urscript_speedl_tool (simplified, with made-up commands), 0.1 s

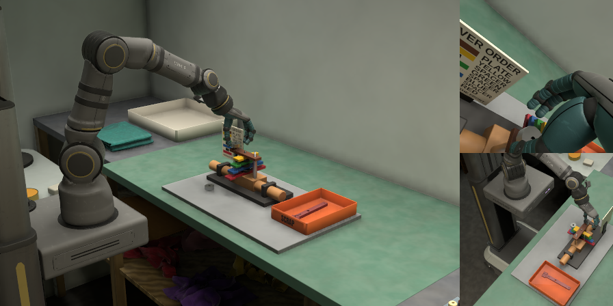R 18 566 1647, 0 100 0, 92 0 40, 40, tips 12 12 105, 20 65 106, 5 65 105. Base. Camera 711, 0 34 94, 100 1 0

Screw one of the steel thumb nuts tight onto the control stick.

speedl(in_tool([-0.023, 0.073, 0.002, 0.00, 0.00, 0.00]), a=5)
rq_move(132)
set_thumb([0.000, 0.000, 0.000])
set_index([0.000, 0.000, 0.000])
set_middle([0.000, 0.000, 0.000])
set_base([0.000, 0.000, 0.00])
